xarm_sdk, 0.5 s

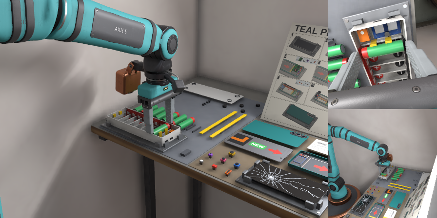R 563 -253 850, 0 0 -100, -81 58 0, 70. Camera -405 -367 1337, 90 10 -41, 10 -100 -2
arm.set_servo_cartesian([562.7, -253.0, 850.2, -179.8, -0.1, -125.5])
arm.set_gripper_position(540)

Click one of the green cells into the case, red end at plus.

arm.set_servo_cartesian([562.1, -253.2, 856.8, -179.8, -0.1, -125.6])
